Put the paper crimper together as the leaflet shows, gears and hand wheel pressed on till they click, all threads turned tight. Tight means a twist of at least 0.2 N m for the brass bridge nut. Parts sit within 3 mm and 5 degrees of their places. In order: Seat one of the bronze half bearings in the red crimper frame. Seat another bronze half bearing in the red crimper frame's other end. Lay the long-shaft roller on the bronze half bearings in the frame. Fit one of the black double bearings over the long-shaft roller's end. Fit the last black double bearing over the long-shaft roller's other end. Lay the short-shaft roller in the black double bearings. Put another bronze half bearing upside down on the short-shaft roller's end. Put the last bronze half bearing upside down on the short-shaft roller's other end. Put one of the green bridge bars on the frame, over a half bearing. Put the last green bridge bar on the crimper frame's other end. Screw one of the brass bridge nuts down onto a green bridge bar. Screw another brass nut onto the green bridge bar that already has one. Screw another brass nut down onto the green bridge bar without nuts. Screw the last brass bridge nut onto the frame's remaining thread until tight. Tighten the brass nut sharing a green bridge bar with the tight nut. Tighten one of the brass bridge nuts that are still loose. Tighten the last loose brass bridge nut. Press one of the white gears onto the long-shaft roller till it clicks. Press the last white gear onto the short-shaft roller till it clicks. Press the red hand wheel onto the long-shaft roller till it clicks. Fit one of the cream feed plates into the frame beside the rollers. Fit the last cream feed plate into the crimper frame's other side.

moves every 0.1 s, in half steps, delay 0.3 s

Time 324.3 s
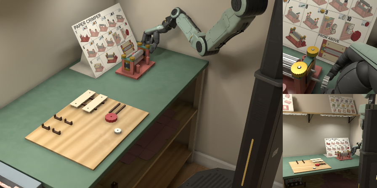C534 R515762755480591465413500549011t519535648i521577650m508554576r486552567e586718685

R496500496
R497500497
R497498494
hold
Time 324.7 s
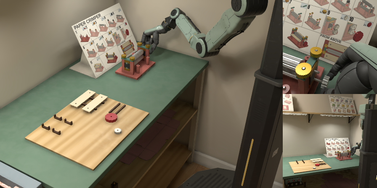C534 R514762753480591465413500550011t519535648i521577650m508554576r486552567e586719683

hold
hold
R499500496
R496500493
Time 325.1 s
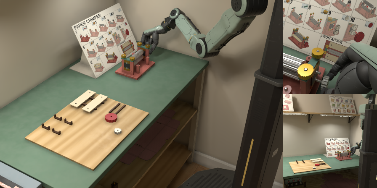C534 R513762753480591465413500549011t519535648i521577650m508554576r486552567e586719683

R494500491
R496500490
R496500490
R494498491
